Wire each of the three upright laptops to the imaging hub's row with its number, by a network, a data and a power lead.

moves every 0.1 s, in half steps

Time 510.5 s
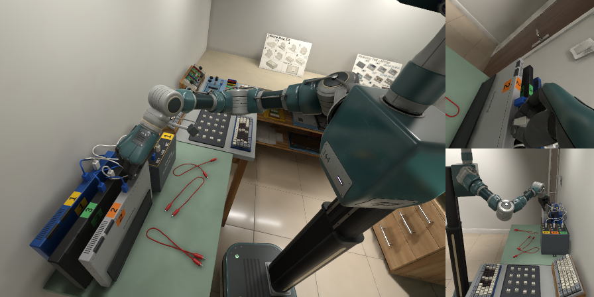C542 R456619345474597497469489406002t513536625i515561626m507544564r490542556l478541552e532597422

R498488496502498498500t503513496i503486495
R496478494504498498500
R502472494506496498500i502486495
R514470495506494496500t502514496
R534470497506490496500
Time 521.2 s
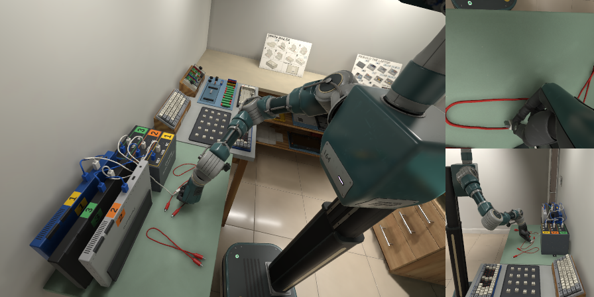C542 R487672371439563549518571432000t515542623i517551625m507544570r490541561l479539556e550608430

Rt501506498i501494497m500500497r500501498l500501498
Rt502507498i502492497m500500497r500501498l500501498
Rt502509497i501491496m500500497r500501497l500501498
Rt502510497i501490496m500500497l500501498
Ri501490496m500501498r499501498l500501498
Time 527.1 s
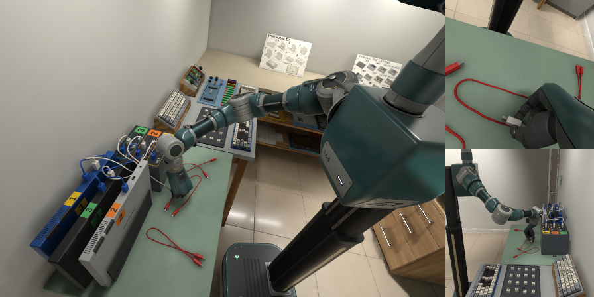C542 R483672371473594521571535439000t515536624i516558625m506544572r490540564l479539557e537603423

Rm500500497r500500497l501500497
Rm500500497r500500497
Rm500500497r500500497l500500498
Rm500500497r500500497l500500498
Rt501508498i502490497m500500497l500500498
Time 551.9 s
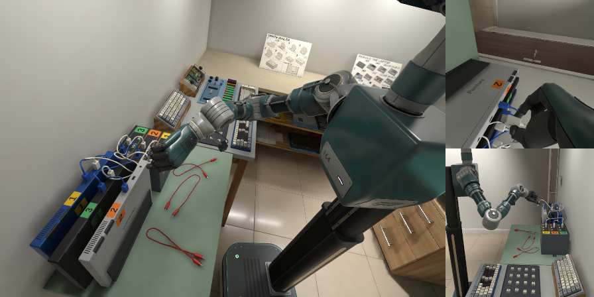C542 R467607346415552506492499400002t515535624i517560625m507545563r490542556l478542551e551608431

R455496484496514530500
R459508489498510524500
R463516493499508518500
R478512498t503516494r499501499
R494504498500502506500
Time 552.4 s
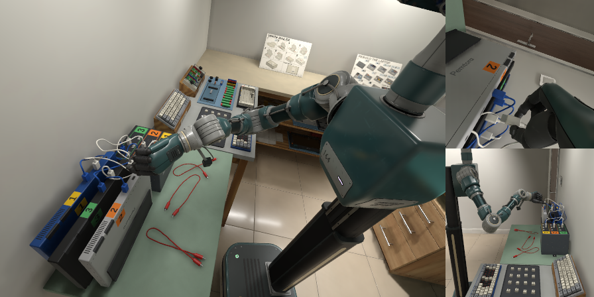C542 R456608344407535513484495401002t516535624i517560625m507545563r490543556l478542551e552617422

hold
hold
R502498496
hold
R500506498500498498500
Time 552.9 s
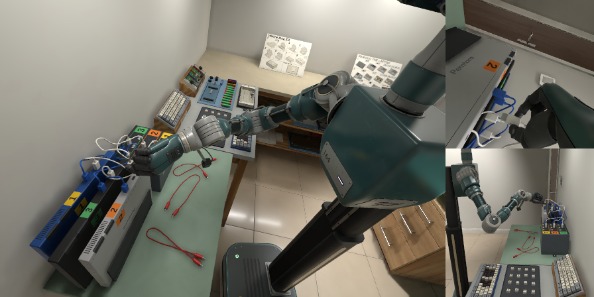C542 R456608344407534513484495401002t517536624i517560625m507545563r489543556l478542551e552617422

R500518502502494498500
R500526502502494498500
R500528500
R502526498
R504520496500498500500
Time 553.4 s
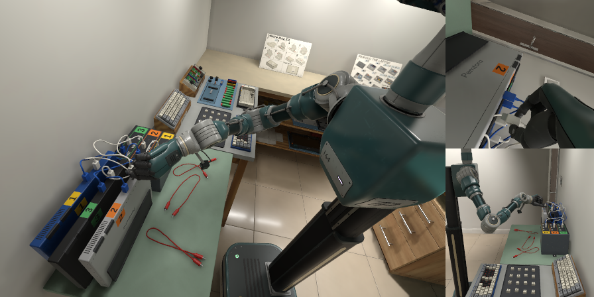C542 R455614345407535511487496401002t517536624i517560625m507545563r489543556l478542551e554617423

R504514498t500515495
R502508498
R502506498
R504506498
R504506498500500502500
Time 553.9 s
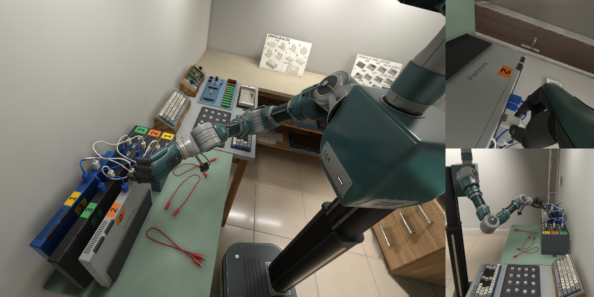C542 R455617344407535510488496401002t516535624i517560625m507545563r489543556l478542551e555617423

R502506498
R502506498500500502500
hold
hold
R504504498500508500500t503516495i502482493
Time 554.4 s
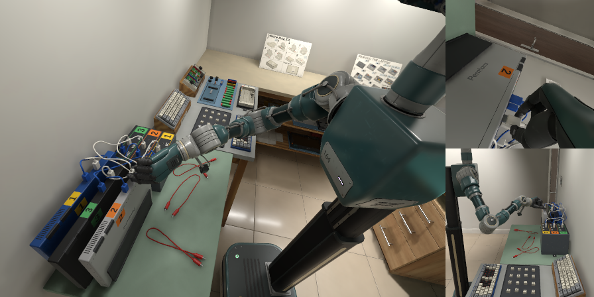C542 R455617344406534510488495401002t515536624i516560625m507545563r489543556l478542551e556618423

R504504496498514500500
R504506496500516500500
R504506498504512500500t504517494i503481493
R504506500506500498500
R502504502504488498500
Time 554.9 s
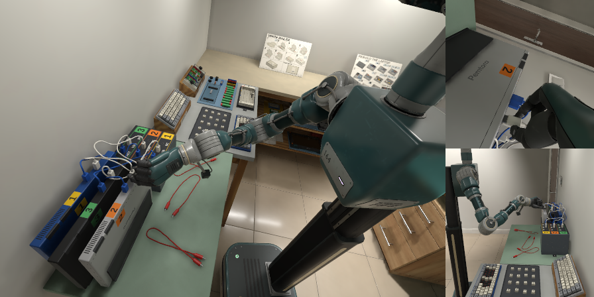C542 R456618344407534518480496402002t515536624i515560625m507545563r489543556l478542551e558622418

R500502502502492500500
R500502500498502500500
hold
hold
hold
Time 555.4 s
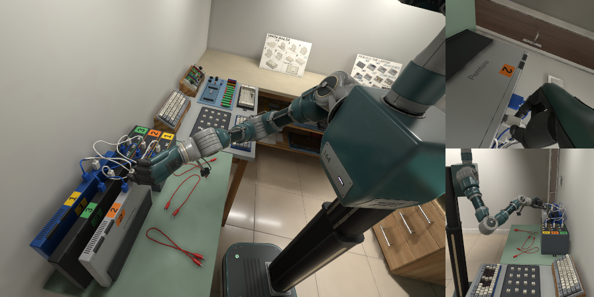C542 R455617344407533516482496402002t515536624i515560625m507545563r489543556l478542551e557621419

R502500500499500486500t503512495i503485494
R500496498496500470500t502509497i502488496
R498496498495500464500t502507498i502490497
R498498500495498464500t501507498i501491497
R500498500495498464500t501506498i501492497
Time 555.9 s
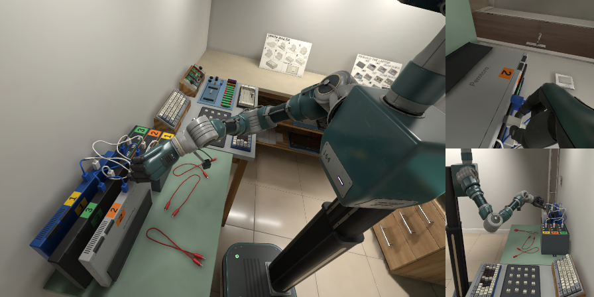C542 R455618344417554514481496402003t515534624i516560625m507545563r489543556l478542551e549615421

R500494500495498464500t502505499i501493498e462472499
R498496500495498464500i501494498r500500501
R498496498495498464500t502505499i501495498m500500501l501499501
R498496498495498464500
R498496500495500464500r500500501
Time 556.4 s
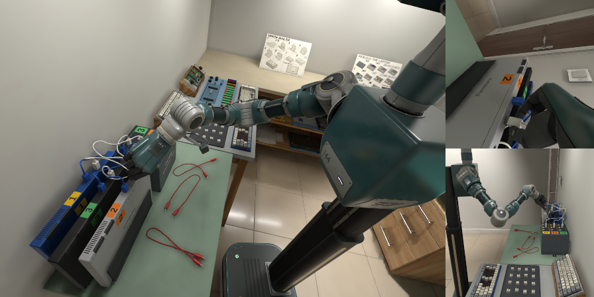C542 R455618345438578509482497402004t516534624i516560625m507545564r490543557l478541552e539608420

R496496500495500466500t501505499i500495499m500499501
R496496500495498466500r500499501l500500501
R496496498495498466500m500499501
R496498498495498466500t500504499m500500501
R496498500495500464500
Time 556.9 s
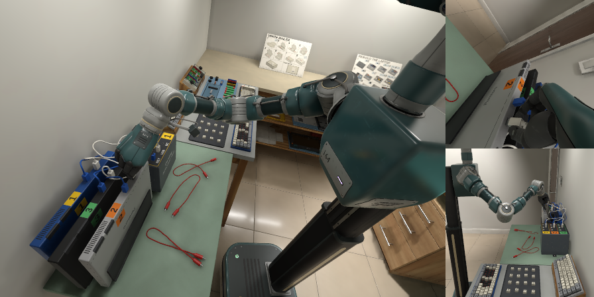C542 R455617345465594504483498402003t516534624i516560625m507544565r490542558l478541553e531602416

R498498500495500466500
R500498498496500480500
Rt500505499i501495499r500500501
hold
hold
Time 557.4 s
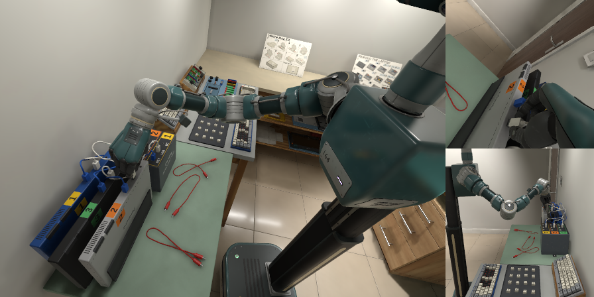C542 R455617345480598501483498402004t515534624i516560625m507544565r490542559l478541553e527600413

R504500498502498502500t501508498i501493498
R504500496502498504500t501510497i501490497m500500499r500501499
R506500496502500504500t501510497r500501498l501500499
R506502496502500504500m500501498
Rt501510497r500501498l500500498
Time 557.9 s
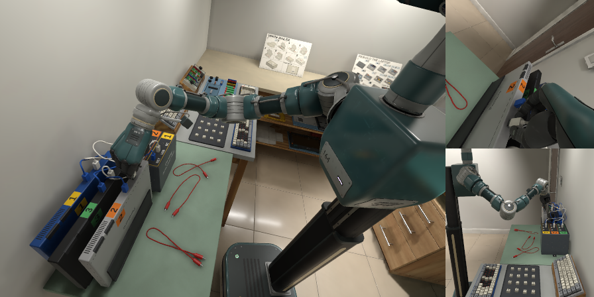C542 R455617344478597503483499401003t515535624i516560625m507545564r490543557l479541552e527600413

R504500498
hold
hold
R502502498502506500500t502512496i502488496
R502502498500510500500t502516494i503484494
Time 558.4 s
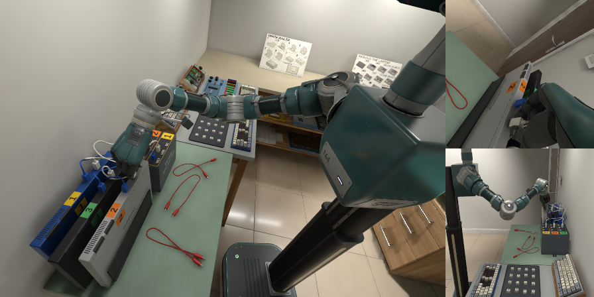C542 R455617344477597504482500402003t515535624i516560625m507545563r490543556l478541551e527600413

R504504500498512500500t502517494i503483494
R504504502498510500500
R504504500500500500500
R502504498502490500500
hold
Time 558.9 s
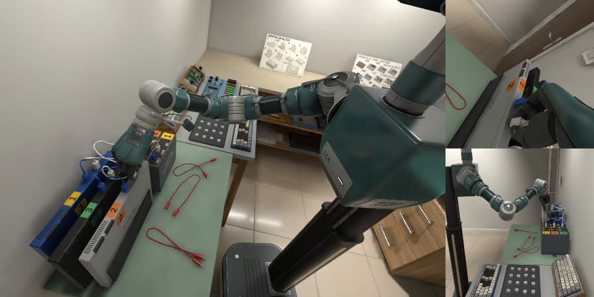C542 R455618344477597504479499402002t514536624i516560625m507545563r490543556l478541551e528601413

R502502498500500500500
hold
hold
R502502500t503520493i503480492
R502504502498500500500t505530486i506470485
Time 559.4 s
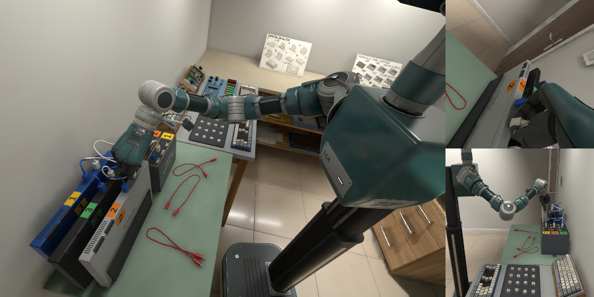C542 R455618344477597503479499402002t514535624i516560625m507545563r490543556l478541551e528601413

R502506502t505531485i506469484
R504508504498500500500t505531485
R504510504t505531485
R502512504498500500500
R502512504
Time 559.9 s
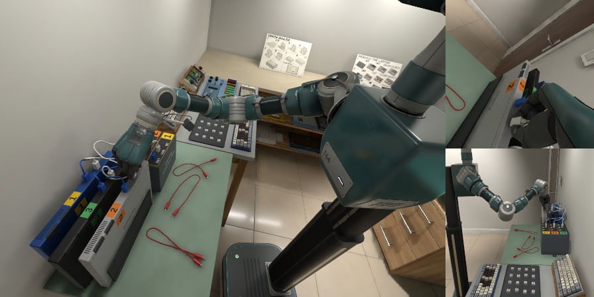C542 R455618345476597501480496402001t514537623i516560625m507545563r490543556l478541551e529602414

hold
hold
hold
R502516504500502498500
R502520506496502498500
R502522506496504498500
